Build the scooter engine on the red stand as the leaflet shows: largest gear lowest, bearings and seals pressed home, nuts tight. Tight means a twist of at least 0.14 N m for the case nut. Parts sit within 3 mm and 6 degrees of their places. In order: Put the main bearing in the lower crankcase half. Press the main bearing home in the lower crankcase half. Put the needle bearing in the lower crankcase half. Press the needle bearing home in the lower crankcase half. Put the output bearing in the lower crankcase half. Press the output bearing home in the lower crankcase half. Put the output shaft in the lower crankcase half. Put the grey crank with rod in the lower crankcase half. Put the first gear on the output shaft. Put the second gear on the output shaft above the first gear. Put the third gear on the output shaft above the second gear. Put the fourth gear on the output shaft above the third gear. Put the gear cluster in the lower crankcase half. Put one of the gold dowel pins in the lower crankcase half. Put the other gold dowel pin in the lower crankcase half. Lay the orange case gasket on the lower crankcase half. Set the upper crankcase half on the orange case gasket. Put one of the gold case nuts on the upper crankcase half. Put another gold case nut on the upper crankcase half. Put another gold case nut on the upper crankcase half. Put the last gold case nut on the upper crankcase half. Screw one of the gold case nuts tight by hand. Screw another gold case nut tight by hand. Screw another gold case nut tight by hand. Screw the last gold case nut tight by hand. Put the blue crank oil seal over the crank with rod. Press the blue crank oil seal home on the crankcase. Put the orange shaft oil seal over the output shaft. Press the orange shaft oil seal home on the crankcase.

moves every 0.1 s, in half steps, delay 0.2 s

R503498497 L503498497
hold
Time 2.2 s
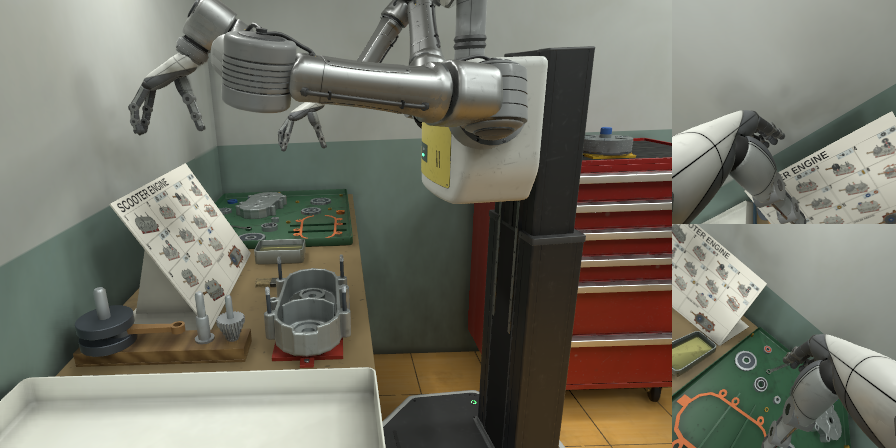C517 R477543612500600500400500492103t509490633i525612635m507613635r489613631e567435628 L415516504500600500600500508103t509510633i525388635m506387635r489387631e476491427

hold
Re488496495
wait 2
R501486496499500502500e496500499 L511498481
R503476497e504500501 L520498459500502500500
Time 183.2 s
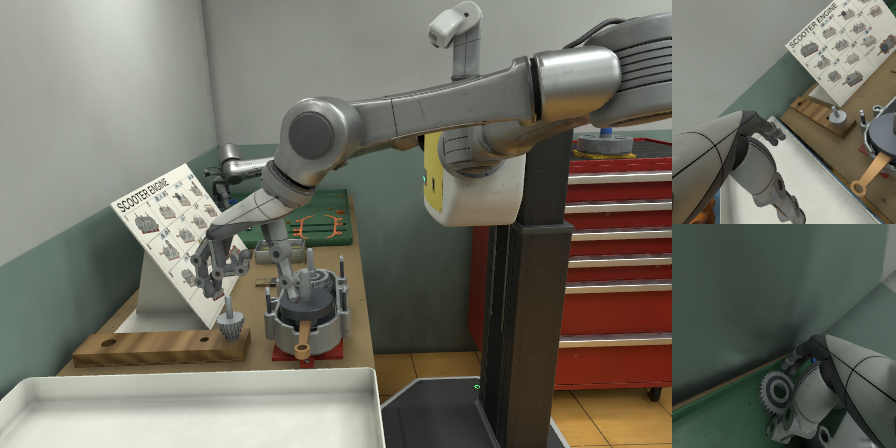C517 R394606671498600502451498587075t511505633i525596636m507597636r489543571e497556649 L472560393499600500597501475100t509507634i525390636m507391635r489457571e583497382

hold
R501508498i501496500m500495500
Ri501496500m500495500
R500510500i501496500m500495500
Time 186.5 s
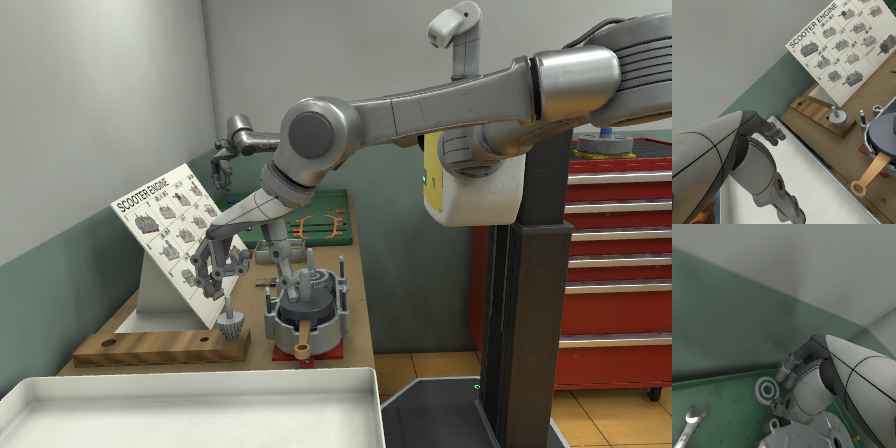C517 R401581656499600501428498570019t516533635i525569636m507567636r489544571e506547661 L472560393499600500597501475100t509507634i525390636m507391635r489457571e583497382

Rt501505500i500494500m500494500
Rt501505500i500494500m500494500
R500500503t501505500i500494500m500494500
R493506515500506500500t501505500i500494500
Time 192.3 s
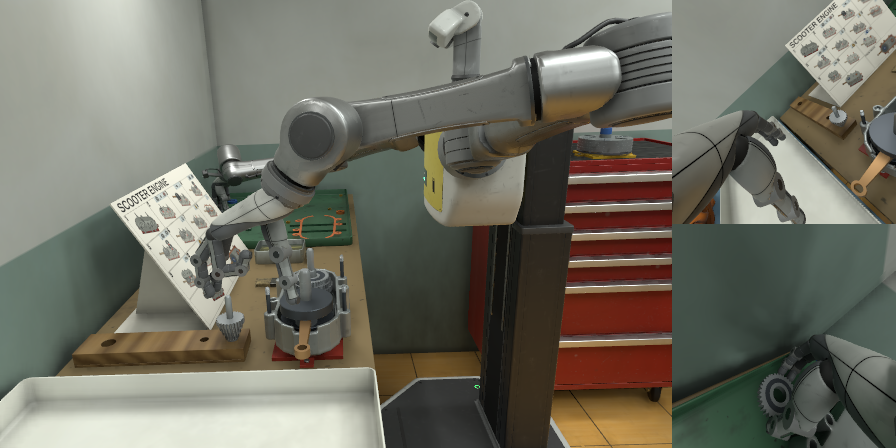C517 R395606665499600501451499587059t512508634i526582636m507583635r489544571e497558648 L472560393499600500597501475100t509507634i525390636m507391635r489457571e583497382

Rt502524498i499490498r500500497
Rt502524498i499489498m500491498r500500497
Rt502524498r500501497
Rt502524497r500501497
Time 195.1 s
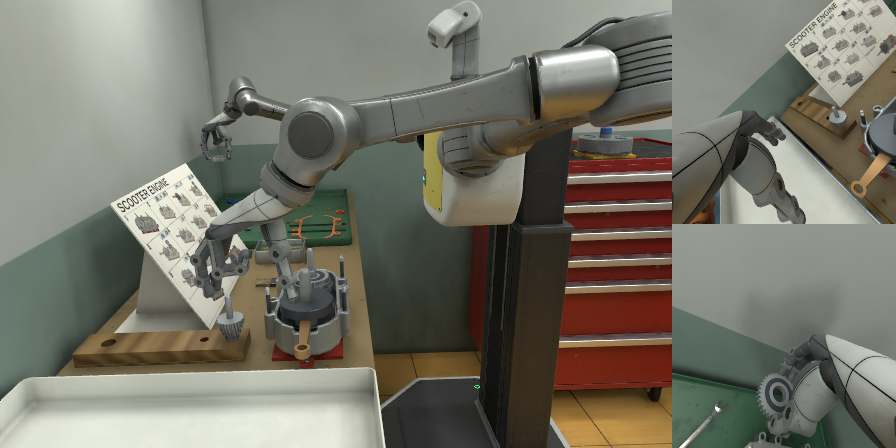C517 R402552642498600501405498532055t512510634i526581636m507581635r489546561e506534663 L472560394499600500597501475100t509507634i525390636m507391635r489457571e584497383

R536502391498468499500t502532495
R538502392498468499500t502532495
R538500392497468500500t502532495e483504486
R538500392497468500500t502532495e480508480
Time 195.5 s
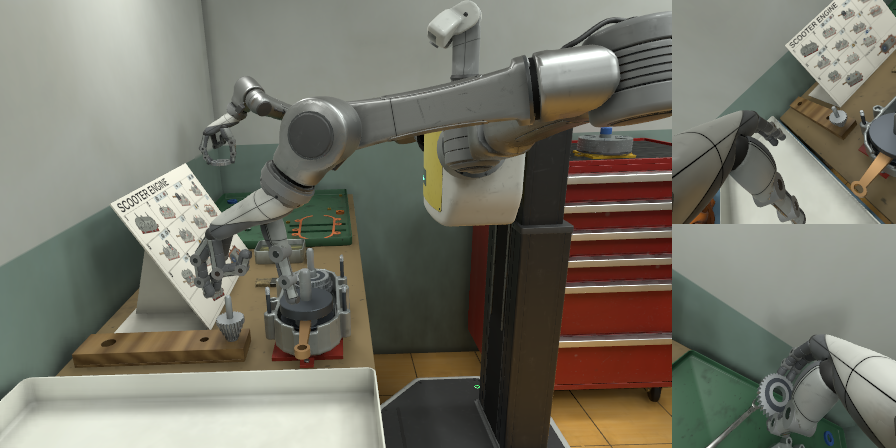C517 R409553620498600501400498509055t512510634i526581636m507581635r489546561e505537662 L472560393499600500597501475100t509507634i525390636m507391635r489457571e584497383

R539500394498468499500t502532495e477506477
R542500394498468499500t502532495e472510471
R544502395498468499500t502532495e472510471
R544498395498468499500t502532495
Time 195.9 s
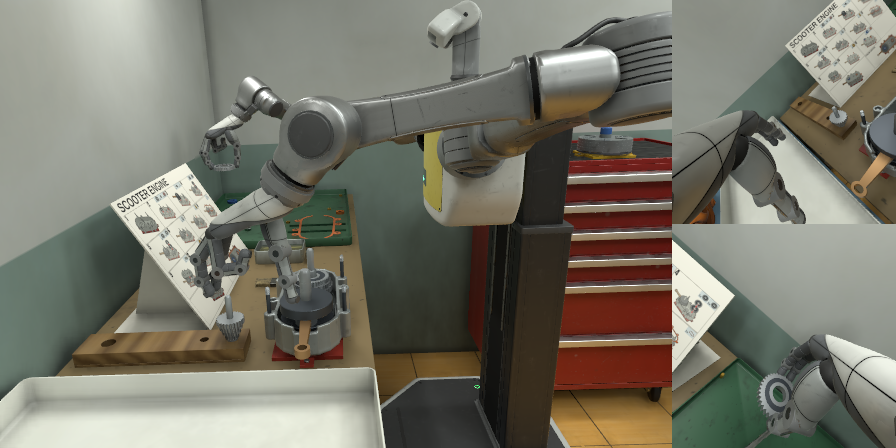C517 R418553594498600501402498482055t512510634i526581636m507581635r489546561e500538657 L472560393499600500597501475100t509507634i525390636m507391635r489457571e584497383

R547500398498468499500t502532495
R548500399498468499500t502532495
R539500422498474499500t502532495
R520498462t502532495
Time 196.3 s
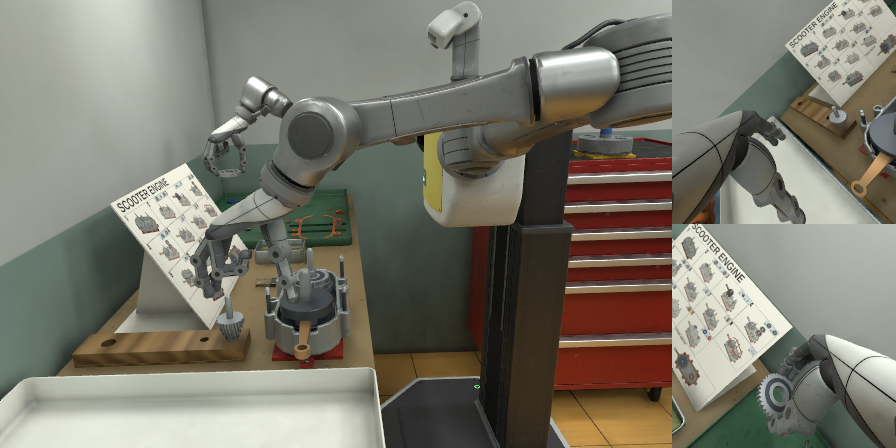C517 R426553575498600501407498463055t512510634i526581636m507581635r489546561e496539652 L472560393499600500597501475100t509507634i525390636m507391635r489457571e584497383

Rt502532495
Rt502532495
Rt502532495
R513498479498492499500t502532495
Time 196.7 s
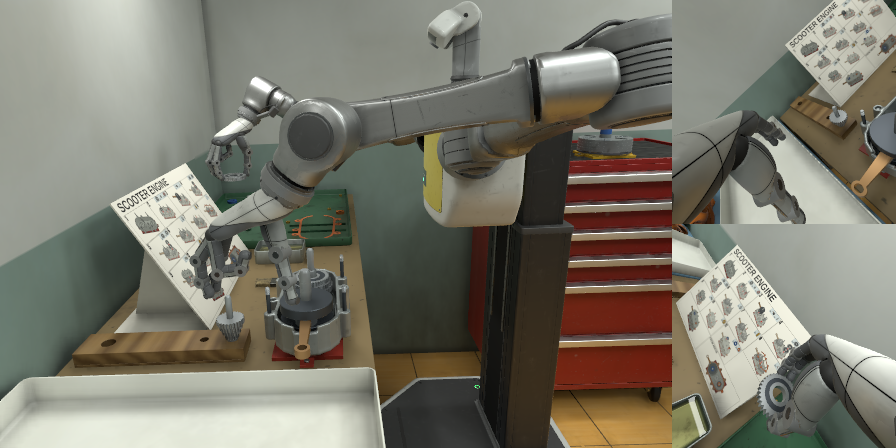C517 R430553564498600500412499452055t512510634i526581636m507581635r489546561e492540648 L472560393499600500597501475100t509507634i525390636m507391635r489457571e584497383

R534498440500480500500t502532495
R549498410500472500500t502532495
R556498403500468500500t502532495
R556498403500468500500t502532495
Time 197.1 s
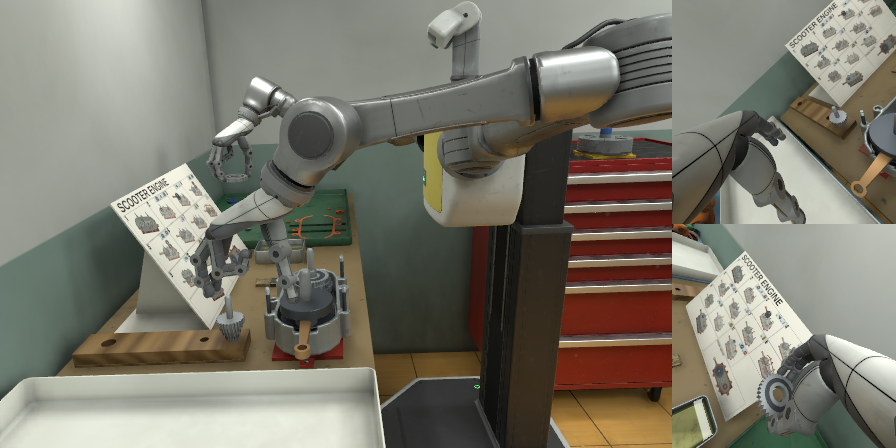C517 R435553556499600500417499444055t512510634i526581636m507581635r489546561e489541643 L472560393499600500597501475100t509507634i525390636m507391635r489457571e584497383

R557498404500468500500t502532495
R560498407498468499500t502532495
R562498408498468499500t502532495
R562498408498468499500t502532495
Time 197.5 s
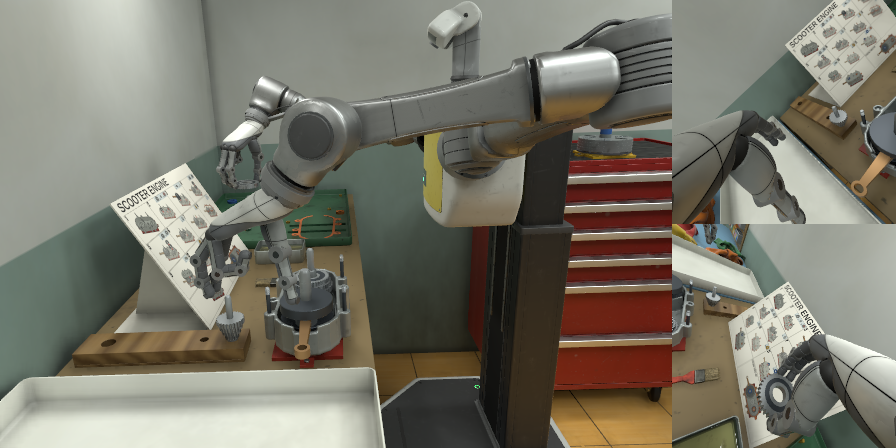C517 R446554535499600500432499427055t512510634i526581636m507581635r489546561e482541631 L472560393499600500597501475100t509507634i525390636m507391635r489457571e584497383

R564498408498468499500t502532495
R564498408497468500500t502532495
R565498410499468502500t502532495
R563498409500468500500t502532495
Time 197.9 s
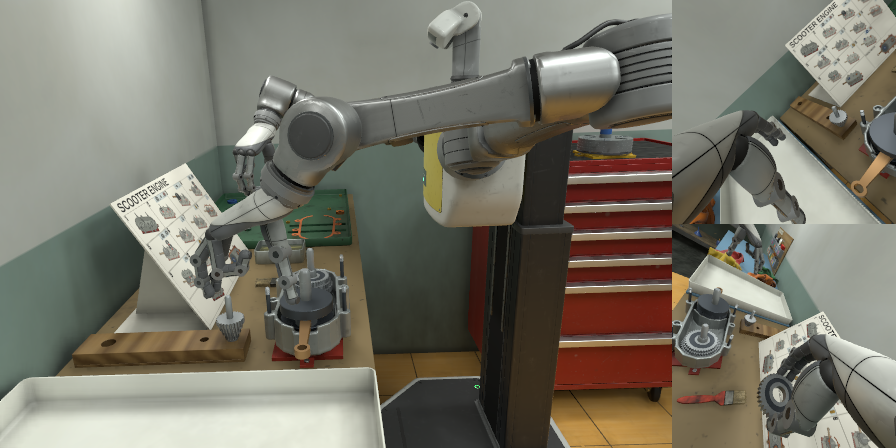C517 R459554515500600500451499413055t512510634i526581636m507581635r489546561e476541616 L472560393499600500597501475100t509507634i525390636m507391635r489457571e584497383

R565498410498468499500t502532495
R559498416498468499500t502532495
R550498430498466499500t502532495
R541500443497466500500t502532495
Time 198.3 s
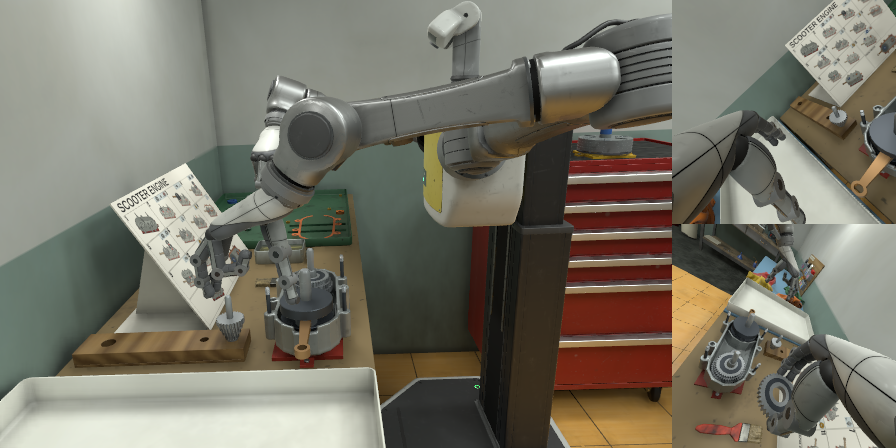C517 R470554498499600500470500405055t512510634i526581636m507581635r489546561e473540603 L472560393499600500597501475100t509507634i525390636m507391635r489457571e584497383

R535502454497466500500t502532495
R534512455500470500500t502532495
R538528451500476500500t502532495
R535544454498482499500t502532495
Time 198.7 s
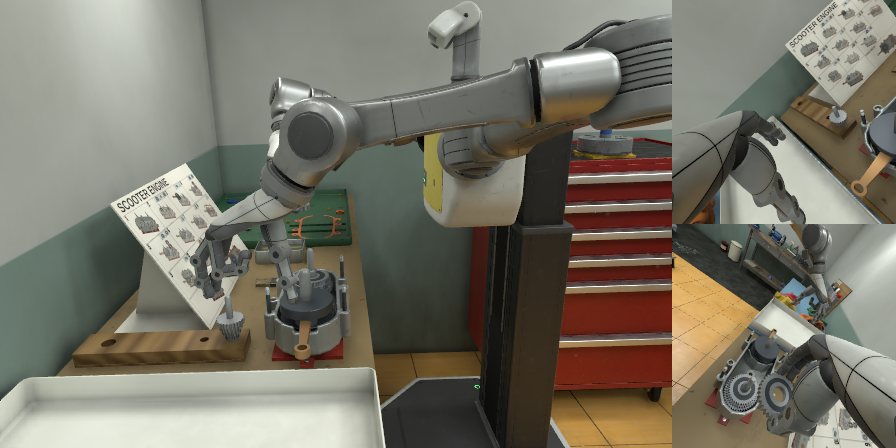C517 R479555485500600499494499400055t512510634i526581636m507581635r489546561e472539591 L472560393499600500597501475100t509507634i525390636m507391635r489457571e584497383

R526552467498486499500t502532495
R517552483499488502500t502532495
R508546494499490502500t502532495
R504536498500492500500t502532495
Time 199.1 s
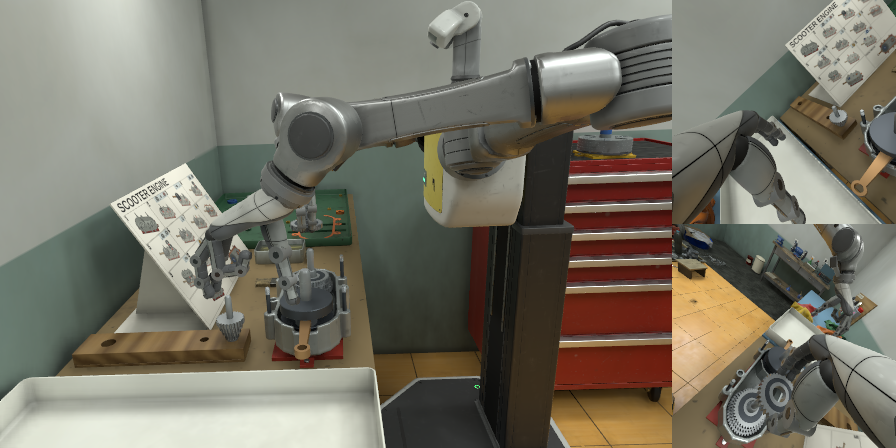C517 R486564475501600500509500400055t512510634i526581636m507581635r489546561e473544582 L472560393499600500597501475100t509507634i525390636m507391635r489457571e584497383

R502526501500494500500t502532495
R503516503t502532495
Rt502532495
Rt502532495
